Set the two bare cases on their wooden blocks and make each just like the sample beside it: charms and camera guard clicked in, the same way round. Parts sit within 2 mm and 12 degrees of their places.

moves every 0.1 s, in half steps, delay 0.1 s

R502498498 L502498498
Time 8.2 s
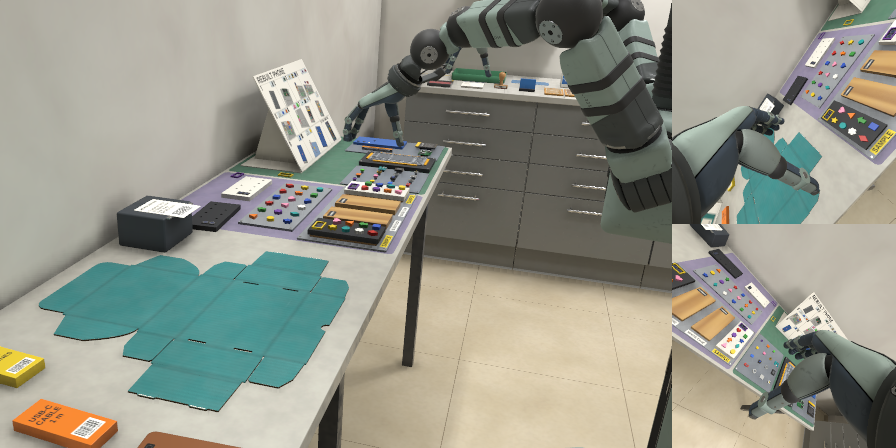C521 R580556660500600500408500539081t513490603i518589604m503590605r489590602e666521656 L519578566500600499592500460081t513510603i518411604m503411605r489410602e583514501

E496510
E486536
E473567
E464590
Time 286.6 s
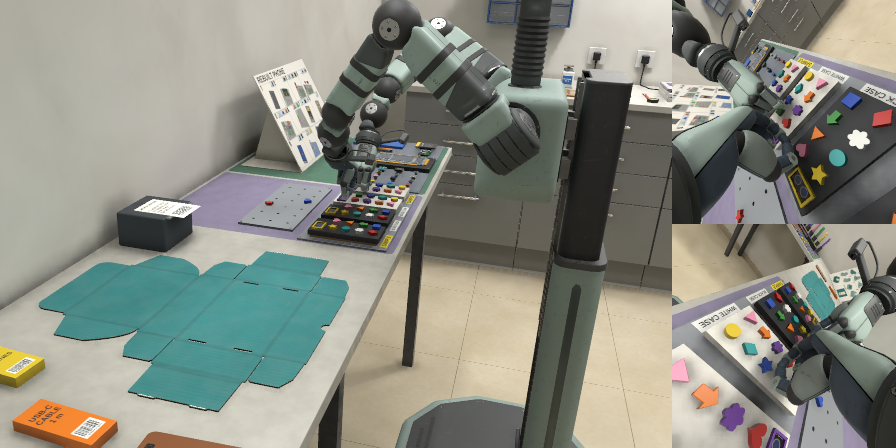C521 R523630645499600500473500404000t514534591i516542591m506537554r492535549e569541709 L509627623500600500473500404000t514467590i516458591m506463557r492465551e528524569

R502518499
R499524498t501502499i500498499
R501526498m500500501r500500501
R504532501t501505499i501497499
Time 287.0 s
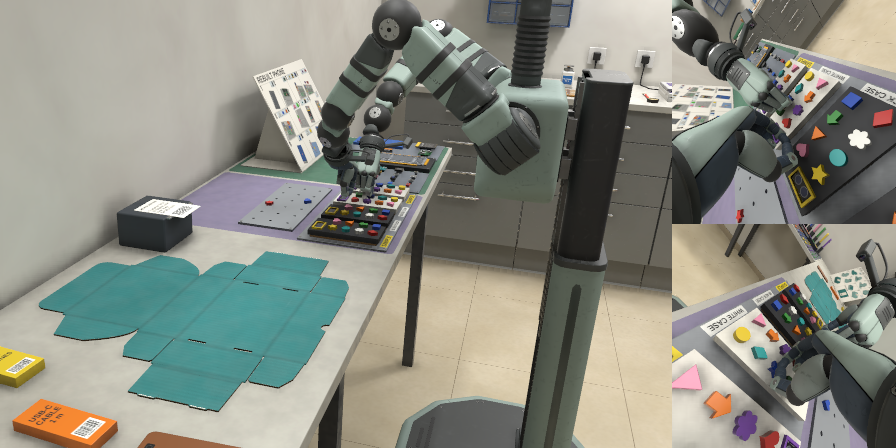C521 R523633645499600499473499404000t514533590i516541591m506537554r492535549e567542709 L509627624500600500473500404000t514467590i516458591m506463557r492465551e528524569

R504532501
R504528501m500500499r500500499
R505514503
R507498502
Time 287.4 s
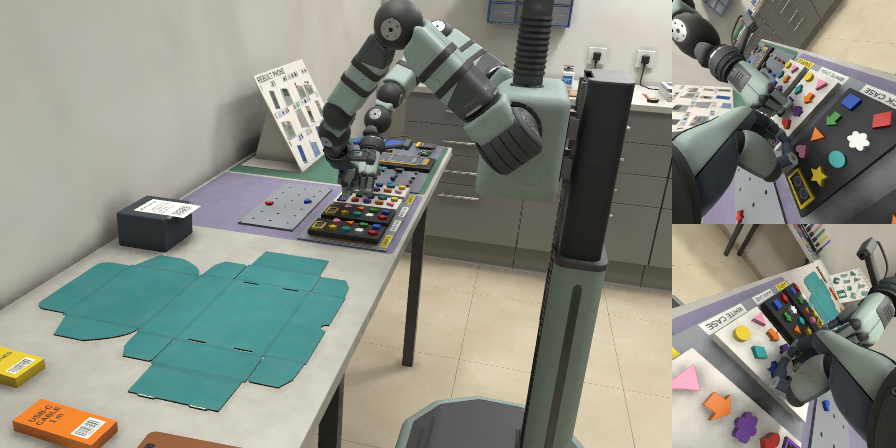C521 R523633644498600499473498404000t515533588i517541589m506537555r492535549e567542709 L509627624500600500473500404000t514467590i516458591m506463557r492465551e528525570

R504482501
R504468499
R504462499t501504498
R504468499r500501500
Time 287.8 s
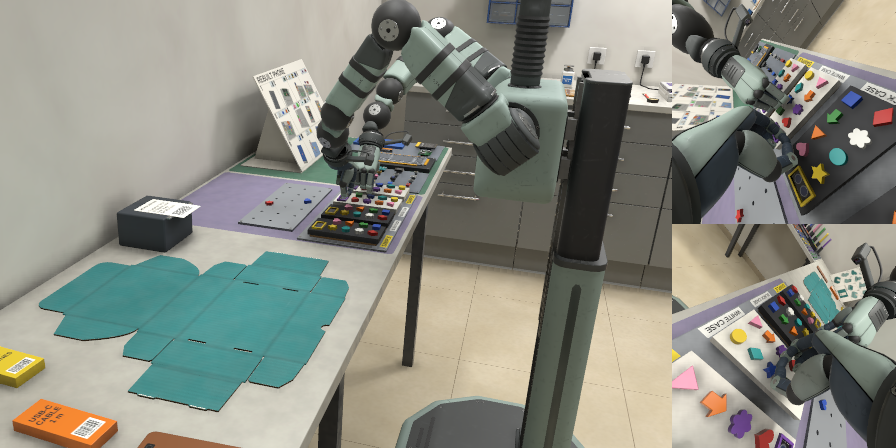C521 R523630645500600500473500404000t514534591i517542591m506537554r492535548e569540709 L509627623500600500473500404000t514467590i516458591m506463557r492465551e528524569

R501482498
hold
hold
R502500499
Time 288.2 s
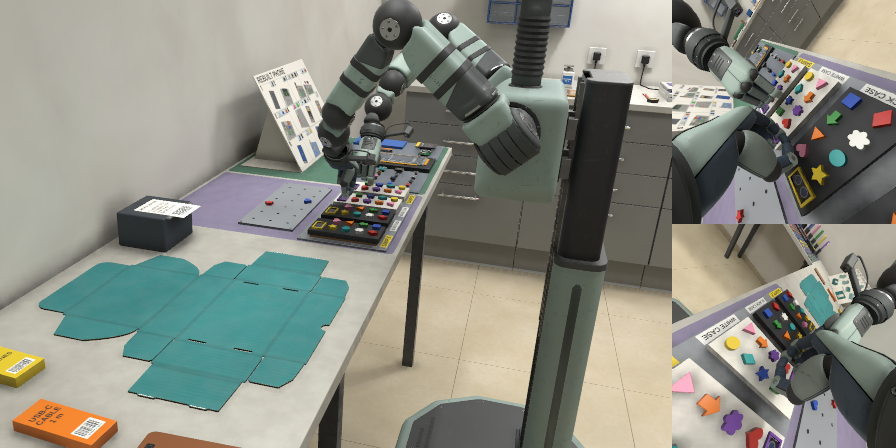C521 R524626645500600500473500404000t514534591i517542591m506537554r492536548e571537708 L509627623500600500473500404000t514467590i516458591m506463557r492465551e528524569

Rt501502499i499498499m499500501r500499501
Rm499500502
R502498501t501501499i500499499r500499501 L501496496t501499499
R505488511t500494503i499507503m500500502r500499502 L498484484t500506504i499494504m500500501r500500501
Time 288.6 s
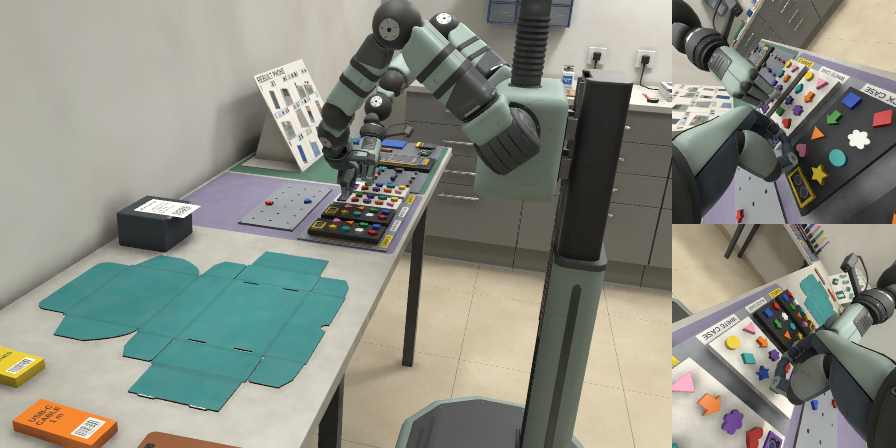C521 R524626645500600500473500404000t514534591i516542592m505537555r492535549e571537709 L509627623500600500473500404000t514467590i516458591m506463557r492465551e528524569

R508480527t499482507i497522508m500499503r500499504 L493474467t499519508i497478508m500501503r500501503
R514476550t497470507i496532507m500500505r500499505 L485470438t498527508i497467508m500501504r500501504
R519474569t499475505i498527504m500500505r500500505 L478472413t499526505i498472504m500500504r500501504
R522474579t499484501i499515500r500500503 L474474401t499516501r500500502
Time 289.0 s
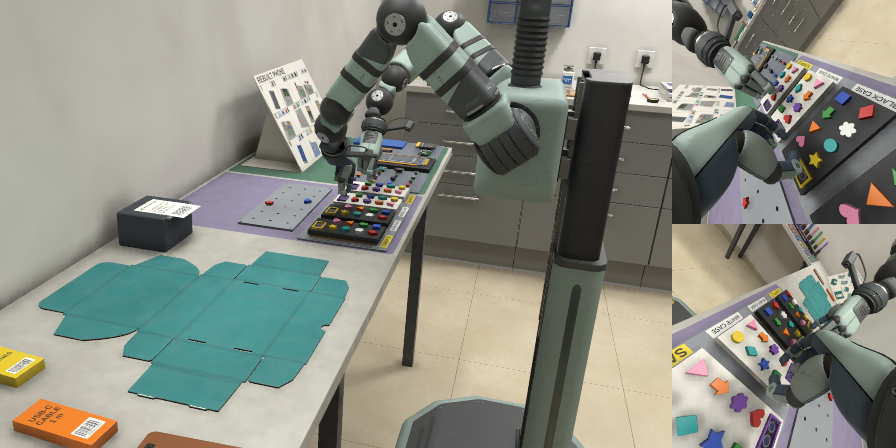C521 R526622654499600500473499404027t513512598i513567600m505536560r492534554e581536714 L506622613500600500473500404026t513487598i513432600m506464560r492466554e530520560

R521474583m500500502e565506534 L471474398
R522474585t500498500 L471474398t500502500i500499500
R522474585 L472474400
R521474583 L472474400i500501500
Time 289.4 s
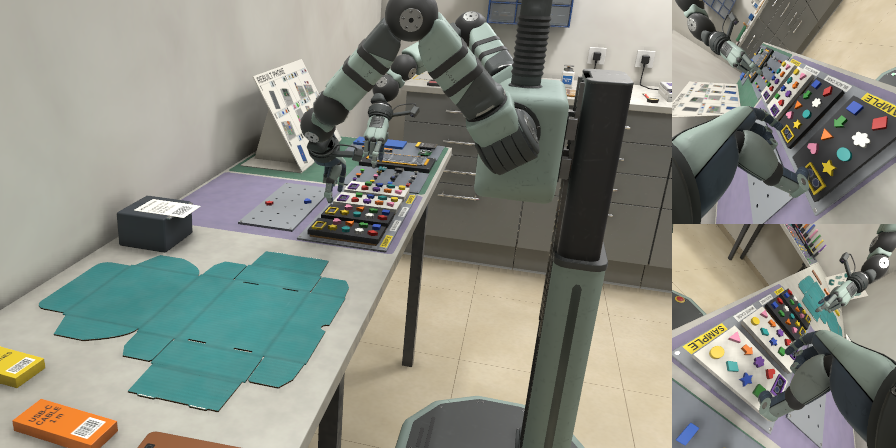C521 R530617670499600499473499404042t512502598i513576599m505536562r492534556e592537719 L501617594500600500473500404042t512498598i513423599m506464562r492466555e533518549

R519476576 L474476406
R514482558 L479480425
R511486540 L487486446
R506492521 L494494471
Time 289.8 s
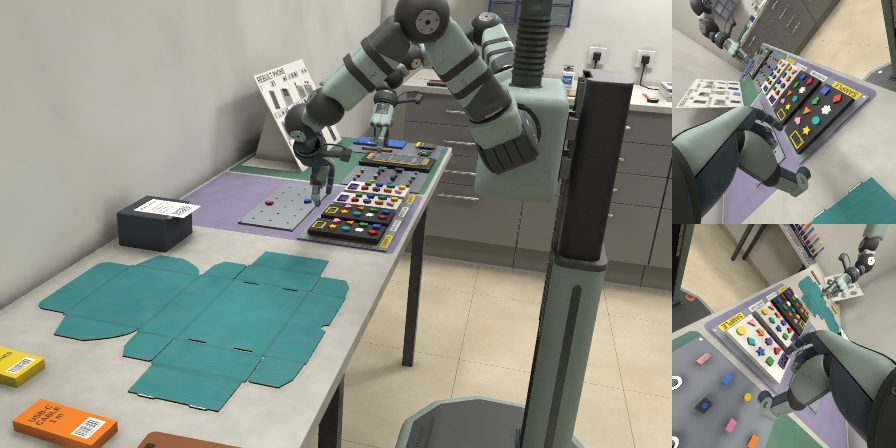C521 R533612686499600499473499404042t513502599i513577599m505536562r492534556e602537721 L495612574500600500473500404042t513498599i513424599m506464562r492466555e535518538

R504498507
hold
hold
L502498499
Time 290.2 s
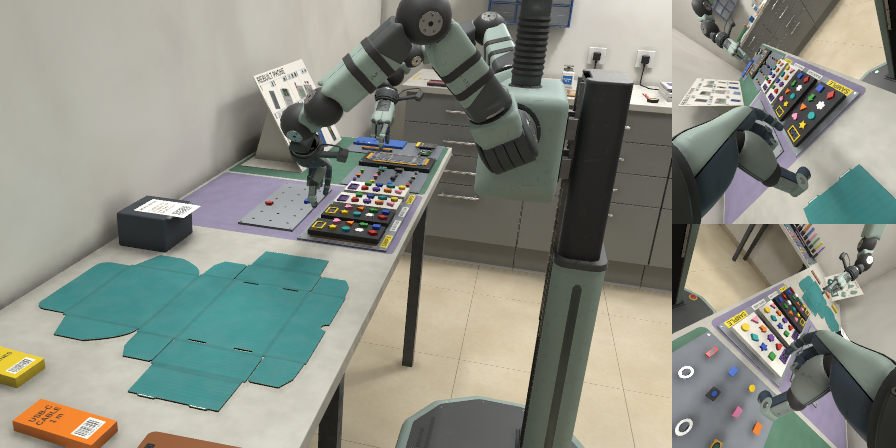C521 R534611689500600499473499404042t513502599i513577599m505536562r492534556e603537721 L494611571500600500473500404042t513498599i513424599m506464562r492466555e536518537

R501498498 L502498499
hold
L501498502
hold
hold
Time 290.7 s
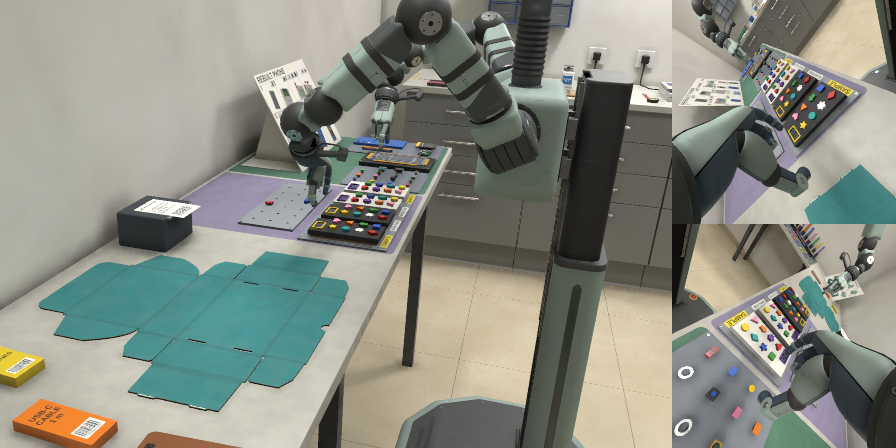C521 R534611689500600500473499404042t513502599i513577599m505536562r492534556e603536721 L494611571500600500473500404042t513498599i513424599m506464562r492466555e536518537

hold
hold
hold
hold
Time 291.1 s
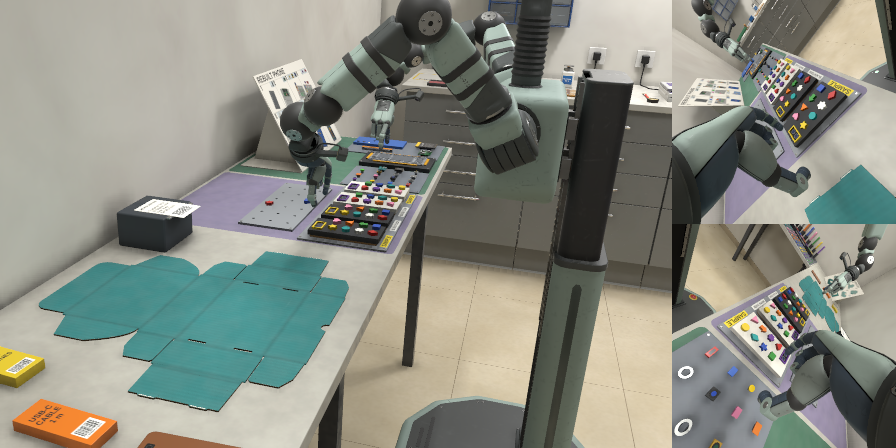C521 R534611689500600500473499404042t513502599i513577599m505536562r492534556e603536721 L494611571500600500473500404042t513498599i513424599m506464562r492466555e536518537

hold
hold
hold
hold
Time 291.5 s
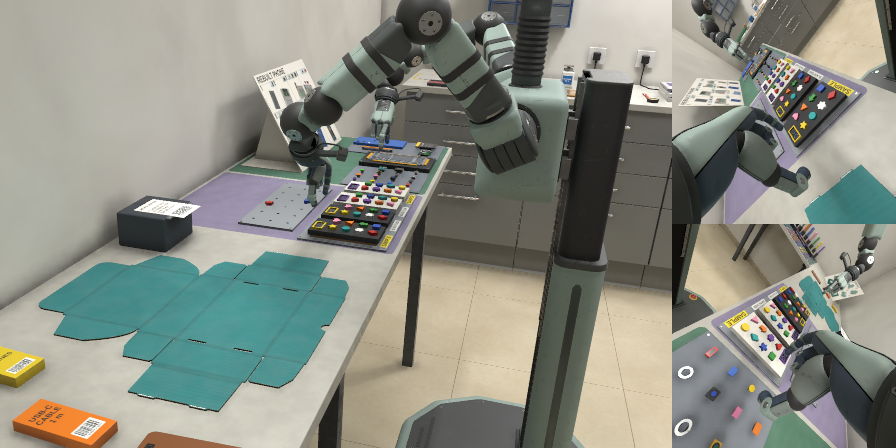C521 R534611689500600500473499404042t513502599i513577599m505536562r492534556e603536721 L494611571500600500473500404042t513498599i513424599m506464562r492466555e536518537

done
